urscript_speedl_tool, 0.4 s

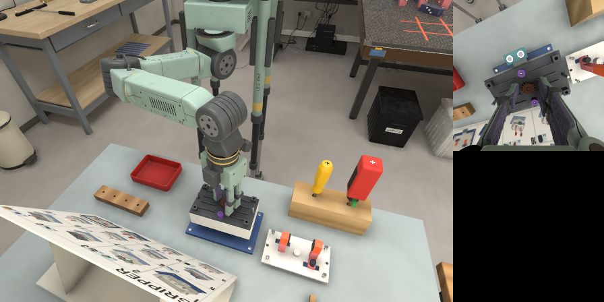R -12 519 370, 0 100 0, 75 0 -66, 36. Base. Camera 631, -1 70 72, 100 2 0

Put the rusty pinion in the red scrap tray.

speedl(in_tool([0.000, 0.000, 0.001, 0.01, -0.02, 0.00]), a=5)
rq_move(229)
set_base([0.000, 0.000, 0.000])
